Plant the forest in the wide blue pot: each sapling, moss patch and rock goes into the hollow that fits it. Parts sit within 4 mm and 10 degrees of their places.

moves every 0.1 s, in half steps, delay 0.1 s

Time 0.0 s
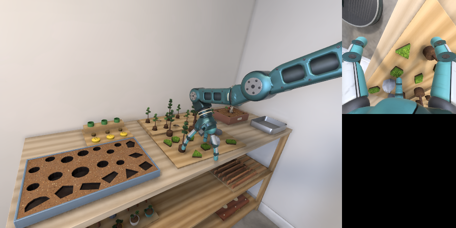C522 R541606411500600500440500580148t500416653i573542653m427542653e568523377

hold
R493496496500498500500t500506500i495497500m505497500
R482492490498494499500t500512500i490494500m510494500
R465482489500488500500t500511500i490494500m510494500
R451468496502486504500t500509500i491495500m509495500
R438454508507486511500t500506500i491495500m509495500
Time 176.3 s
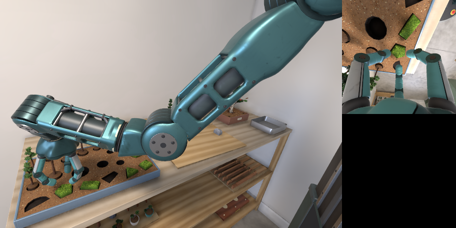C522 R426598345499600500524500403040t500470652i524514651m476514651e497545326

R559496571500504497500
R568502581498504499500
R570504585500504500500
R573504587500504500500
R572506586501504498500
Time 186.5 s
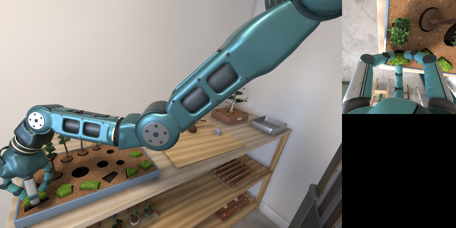C522 R410606333499600500597500524026t500479651i519511651m481511651e493542330

R500514500i492498497m510494495
Ri492498497
R500500500i492498497
Ri492498497
Rt500504499i494498498m507495497
R500500500t500501499i498499499m503498499
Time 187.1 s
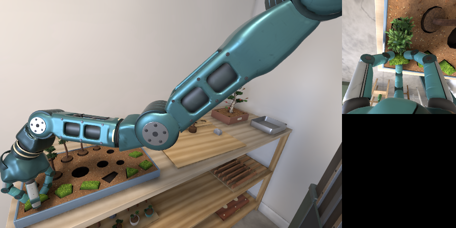C522 R410609333499600500597501524026t500479651i519511651m481511651e493542330

R500502500t500499500i501500500m499500500
Rt500499500i501501500m499501500
Rt500498500i502501500m499501500
Rt500498500i502501500m498501500
Rt500496500i503502500m497502500
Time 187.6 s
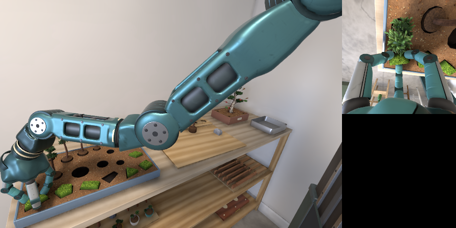C522 R410609333499600500597501524030t500477652i521512651m480512652e493542330

Rt500497500
Ri501501500
R500492500
R500476500
R502458501t500493500i505503500m494503500
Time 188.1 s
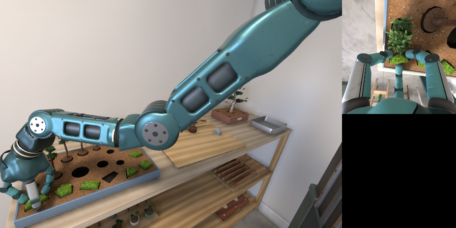C522 R410608333499600500597501524036t500474652i523513652m477513652e493542330

R505444504t500487501i511506501m489506501
R520440514498504499500t500484501i515508501m486508501
R540446527498510499500t500488500
R560456543500516497500
R576464556500520497500
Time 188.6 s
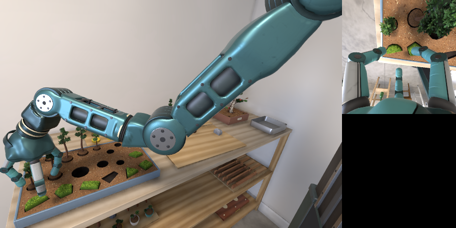C522 R416595337499600500598501520068t500457652i536521653m464521653e497545331

R581466568500522497500t500499500
R582468577500522497500
R576470582500522497500
R572472586500522497500
R568472588501522498500
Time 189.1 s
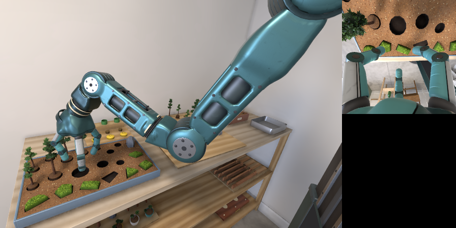C522 R436586355500600499600500500071t500456652i538522652m462522653e511552335

R568474591501522498500
R569476589500522497500
R571476588500524497500
R571476588501524498500
R571476588501524498500
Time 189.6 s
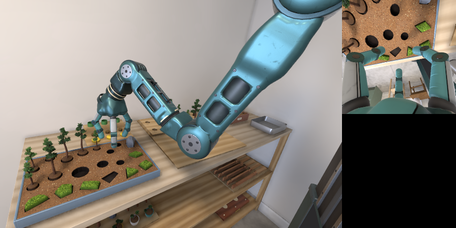C522 R454579377501600499598499480071t500456652i538522652m462522653e518554342

R571478588500522497500
R571476588500522497500
R571476588501522498500
R572476586501524498500
R573476587501524498500
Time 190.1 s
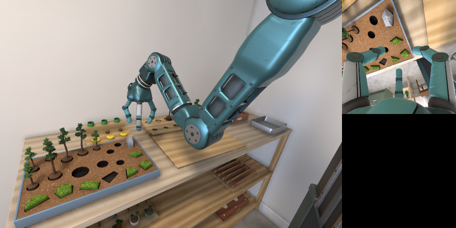C522 R473574399501600498592498461071t500456652i538522652m462522653e523553351

R572476586501522498500
R572478586501522498500
R571476588501524498500
R571476588501524498500
R572476586501522498500
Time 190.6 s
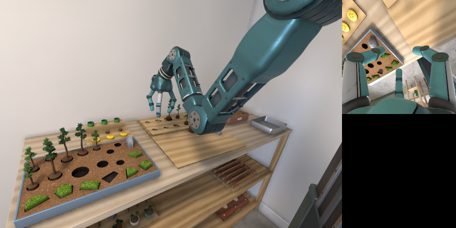C522 R492567422501600498582498443071t500456652i538522652m462522653e527549363

R575478586501522498500
R573478585503522500500
R573478587503524500500
R572478586503524500500
R575480586501524498500
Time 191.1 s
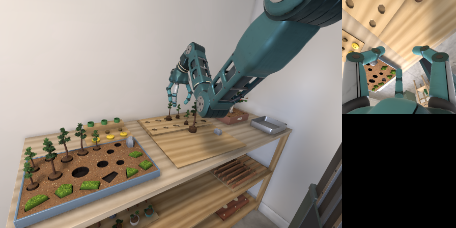C522 R511562444501600499569498427071t500456652i538522652m462522653e534541377

R575484586503522500500
R575488586503522500500
R573494585502524501500
R570500579502522501500
R563508569502518501500
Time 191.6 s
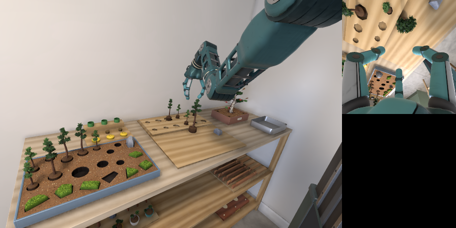C522 R530559465501600499552499415071t500456652i538522652m462522653e542530390

R548510552503514500500
R534510538503512500500
R518506522
hold
hold
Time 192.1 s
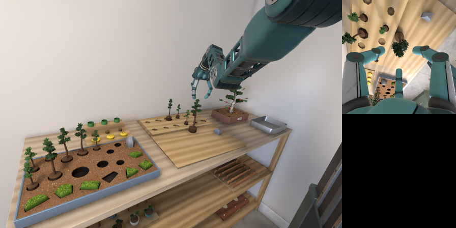C522 R540561476500600499543499410071t500456652i538522652m462522653e547521397

R500500500
R500500500
hold
R501508498500502500500
R503520497
R504538495502502501500
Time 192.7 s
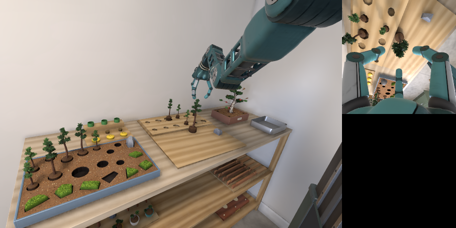C522 R540561476500600500543500410071t500456652i538522652m462522653e547521396

R501552498
R501570498
R500582500i499500500m501500500
R500584500t500506500i495497500m506497500
R500576500500500500500t500511500i490494500m510494500
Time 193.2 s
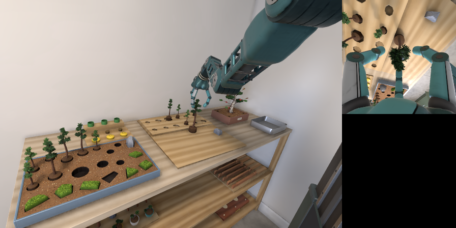C522 R540576476500600500542500409071t500456652i538522652m462522653e547525394

R500558500t500512500i490494500m511494500
R500542500t500512500i489494500m511494500
R500526500t500511500i489494500m511494500
Rt500511500i490494500m509495500
Rt500503499i496498498m505497498
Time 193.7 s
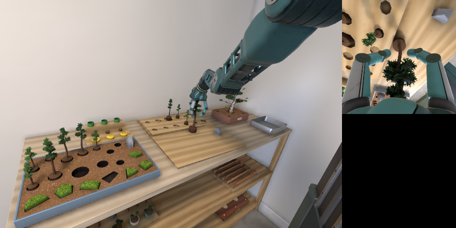C522 R540590476500600500542500409039t500472652i525514653m476514653e547525394

Rt500506498i492495496m509495496
Rt500504500i496498500m504497500
Rt500503501i499499501m502499501
Rt500496501i500500502m496502502
Ri497498501
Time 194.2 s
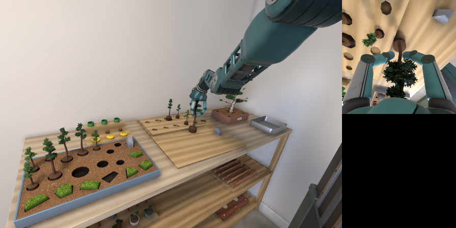C522 R540590476500600501542501409022t500480652i516509652m484509652e547525394

hold
Rt500499500i496498500
Rt500501500i498499499m502499499
Rt500505499i495497497m507496497
Rt500508497i491495494m511494495
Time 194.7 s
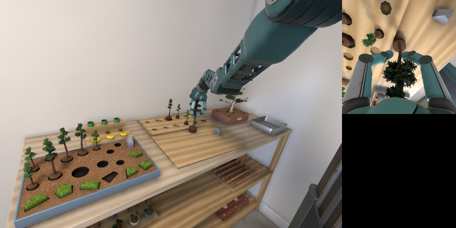C522 R540590476500600501542501409024t500476652i514508653m482511652e547525394

Rt500508497i490494494m511494495
Rt500506498
Ri493496497m507496497
Rt500505498i494496498
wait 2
R498488499
R495472496500498500500
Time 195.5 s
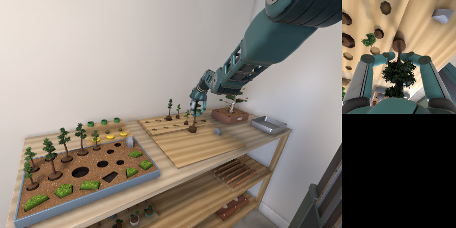C522 R540590476500600500542500409013t500481651i510506650m487507650e547525394

R485458490500494500500t500503499i496497498m505497498
R473454476498488499500t500502499i498499499m503498499
R454460455498478499500t500503499i497498499m504497498
R437472438497470500500t500505498i496497498m505496497
R425482424497464500500t500506498i495496498m507495497
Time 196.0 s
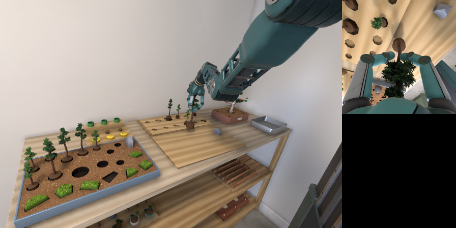C522 R533580469500600500552500415014t500480651i510506650m487508650e545530390

R419482419497460500500i495496497m506495497
R418484413500460500500m506495497
R420484415499460502500m506495497
R418486413499460502500
R419488416499460502500
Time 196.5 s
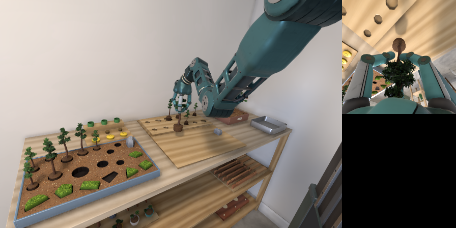C522 R513576449500600500578500437013t500481651i509505650m487507650e538541378

R420490415499460502500i496497499m506495497
R420490415499460502500m506495497
R418488413500460500500i496497498m506495497
R419490412500460500500i495496497m506495497
R421490413499462502500i495496497m506495497
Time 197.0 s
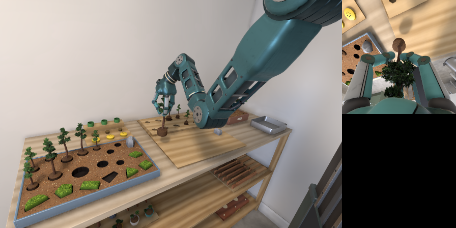C522 R492573427500600501595500468013t500481651i510505650m487507650e531547368

R420490415499462502500i496497498m506495497
R420490415499460502500i496497498m506494497
R419492416499460502500i496497498m506494497
R419496416500460503500i496497498m506494497
R416498417502460501500i496496498m506494497
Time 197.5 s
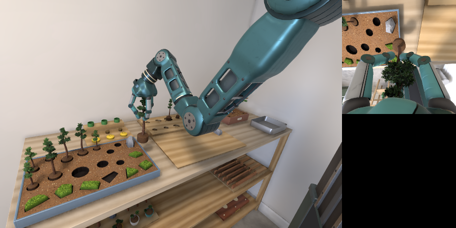C522 R471571405499600501600501503013t500481651i509505650m487507650e522549360

R416500417502462501500i496496498m506494497
R414502418502462504500i496496498m506494496
R416508419502462504500i496496498m506494496
R418514421502460504500i496496498m506494496
R418518421502460504500i496496498m505494497
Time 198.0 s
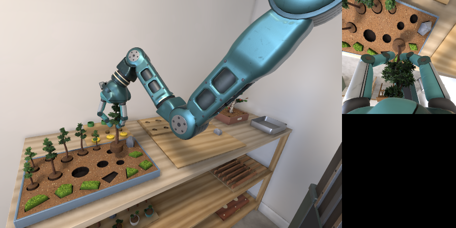C522 R449573385497600502593502537013t500481651i509505650m487507650e513548354

R419522422502462504500i496496498m505494497
R428524429502468504500i496496498m505494497
R438522440502472504500i496496498m505494497
R454518455500478503500i496496498m505494497
R468512469502484501500i496496498m505494497
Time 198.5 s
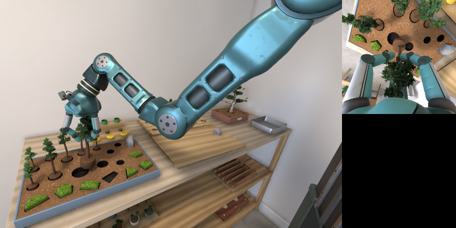C522 R430578367494600503578503563013t500481651i510506651m487507650e503545348

R486506486i496496497m505493496
R497502495i496496497m505493496
R500500500499500502500i496496498m505493497
Ri497496499m505493497
R502500501i497496499m505493497
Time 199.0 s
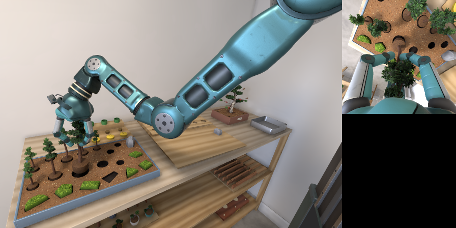C522 R427580364493600503575503567013t500481651i509505650m487507650e501544346

Ri497496498m505493497
Ri496496497m505493496
R500504500i496496497m505493496
R499514502t500506497i497496498m505493496
R497526500i498496499m505493497
R497532500i498496499m505493497
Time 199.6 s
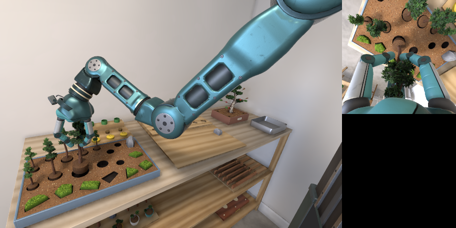C522 R427581364493600503575503566013t500481651i509505650m487507650e501544347

R500532500i497496499m505493497
R500526500i497496498m505493497
R500518500i497496498m505493497
R500508500i497496498m505493497
Ri497496498m505493497
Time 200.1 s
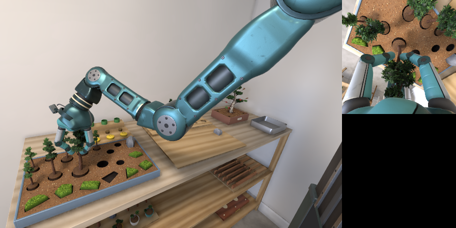C522 R427588364493600503575503566013t500481650i510506651m487507650e502545346

Ri497496498m505493497
Ri497496498m505493497
R500502500t500503499i499498499m503496498
Rt500499500i500500501m501500500
Ri501500500m499500500
Rt500499500i501501500m499501500
Rt500498500i502501500m498501500
Rt500498500i502501500m498501500
Rt500490500i513508500m490506500
Rt500483501i518510501m484509501
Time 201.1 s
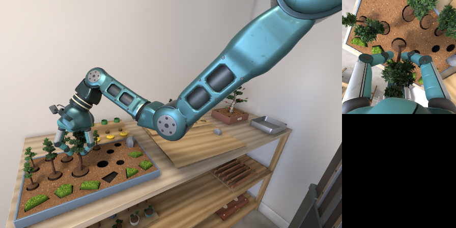C522 R427588364493600503575503566020t500477651i513507651m484509651e502545346

Rt500480501i521512501m481511501
Rt500484501i517510501m484509501
Rt500492501
Rt500499500
R500502500t500501500
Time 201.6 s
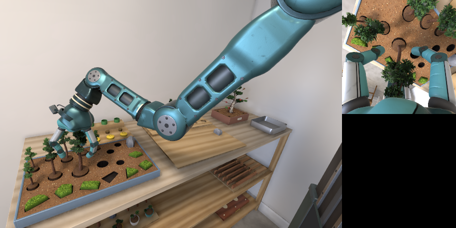C522 R427588364493600503575503566070t500454653i536521652m463521652e502545346

R500500500
R500494500i501501500
R500488500
R500482500
R500476500
R500466500
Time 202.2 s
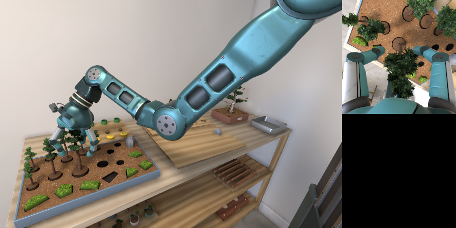C522 R427586364493600503575503566071t500456652i538522652m462522652e502545346

R500454500
R500436500
R500420500
R499410502
R500410500t500502500i498499500m501499500
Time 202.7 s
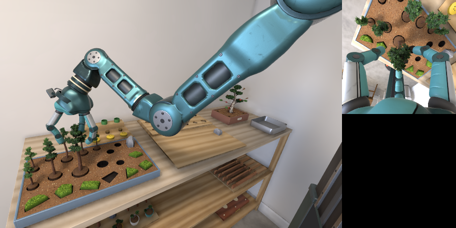C522 R427573364493600503575503566071t500456652i538522652m462522652e499542348

R497422503t500508500i493496500m506496500
R497438507500500497500t500512500i490494500m510494500
R491458524498498496500t500502500i499499500m501499500
R485474541497498495500t500504499i494497499m506497499
R479486558496498492500t500504500i497498500m502499500
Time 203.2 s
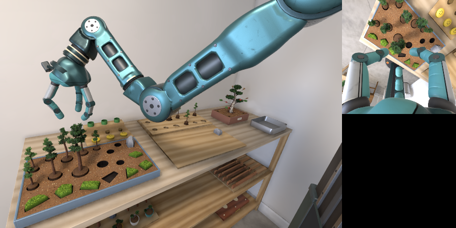C522 R426555366494600503574502567054t500465652i531518652m469518652e492535352

R477490564496496492500t500505500
R480492556t500499500i500500501m500500501
R486492540500498497500t500503499i495497499m505497499
R494496521t500501500i499499500m501500500
Ri498499499m502499500
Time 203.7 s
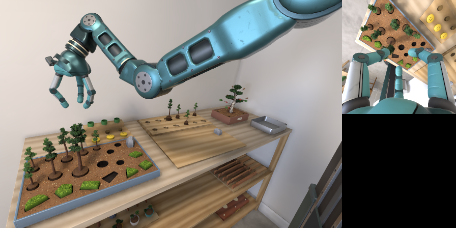C522 R422552380500600500573500568050t500467652i528516652m471517652e486523361

R500500500500500500500t500504499i494497498m505497499
Rt500500501i501500501m500500501
hold
Rt500498501
B493500500
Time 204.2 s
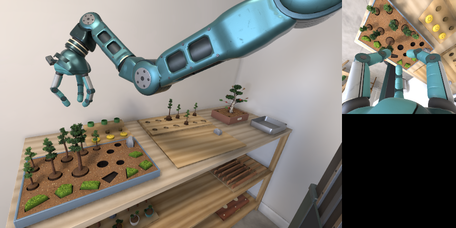C522 R421552381500600500573500569044t500469653i526515652m474515652e485522362

B481500500
B466500500
B453500500
B443500500
B437500500
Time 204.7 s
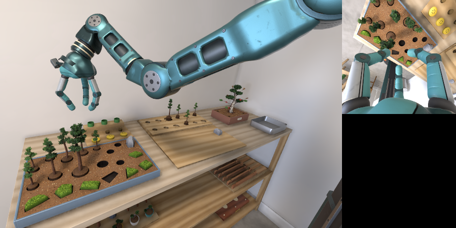C522 R430552375501600500573500569046t500469653i527516653m473516653e495522355

B435500500
B438500500
B445500500
B456500500
B468500501
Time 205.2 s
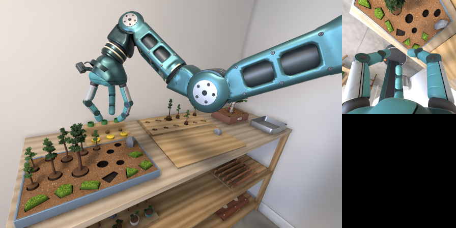C522 R459551358500600500573500569046t500469653i527516653m473516653e522522339

B483500500
B494500497
B500500489
B501500478
R500500503 B501500465
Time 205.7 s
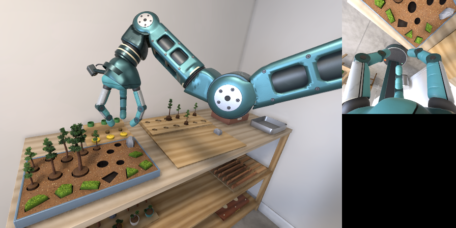C522 R466552354500600500573500568046t500469653i527516653m473516653e530522335

B500500454
R509496501 B500500445
B500500437
B500500429
R496502503 B500500423
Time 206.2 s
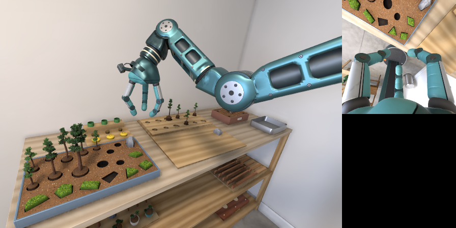C522 R480551377500600500584500555046t500469653i527516653m473516653e539522347

B500500420
R502498501 B500500417
B500500416
B500500416
B500500418
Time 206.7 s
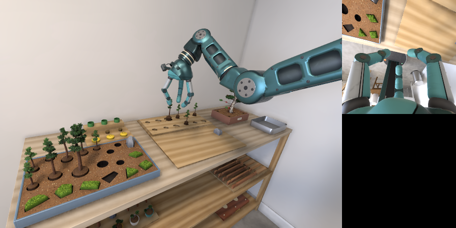C522 R511552410500600500596500529046t500469653i527516653m473516653e559522364

B500500423
B500500429
B500500436
R500500498 B500500444
B500500454
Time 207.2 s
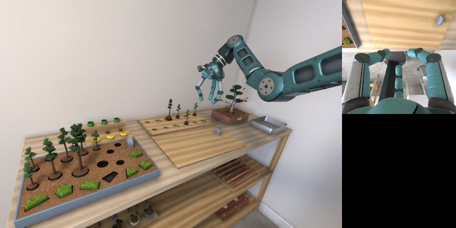C522 R547552431500600500600500503046t500469653i527516653m473516653e581522374

R498500498 B500500465
R496500498 B500500476
B500500487
R496500499
hold
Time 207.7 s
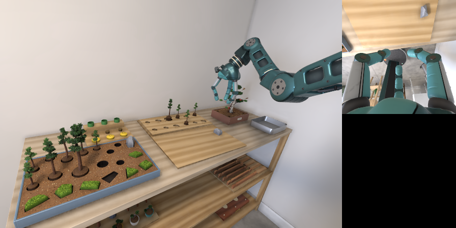C522 R564552437500600500600500491046t500469653i527516653m473516653e592522377

hold
hold
hold
B501500500
B509500500
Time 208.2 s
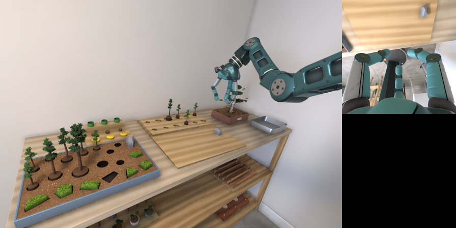C522 R563552437500600500600500491046t500469653i527516653m473516653e592522377

B522500500
B537500500
B549500500
B558500500
B563500500
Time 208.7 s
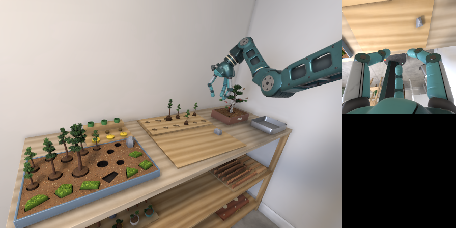C522 R561551452500600500600500491046t500469653i527516653m473516653e589522389

B564500500
B560500500
B553500500
B542500500
B528500500
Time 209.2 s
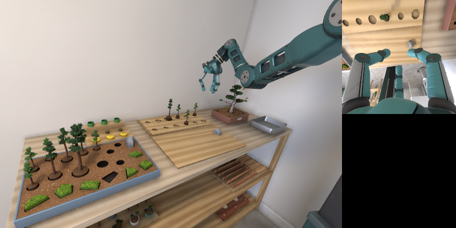C522 R555552483500600500600500491046t500469653i527516653m473516653e584522420

B513500500
hold
hold
hold
hold
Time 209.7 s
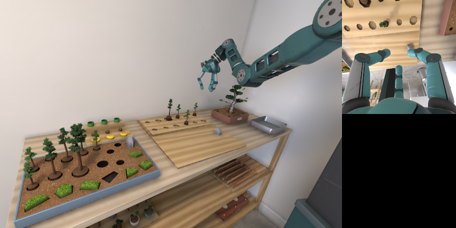C522 R555551487500600500600500491046t500469653i527516653m473516653e583522427

hold
hold
hold
hold
R507510493500496500500
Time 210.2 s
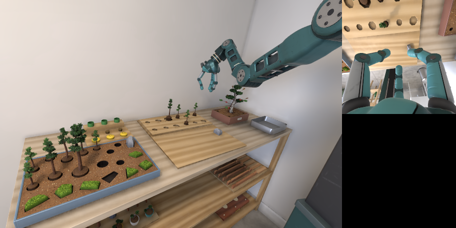C522 R554552488500600500600500491046t500469653i527516653m473516653e583522427

R515528493500492500500
R525552492500488500500
R533568488500482500500
R542584483500478500500
R549594478500476500500
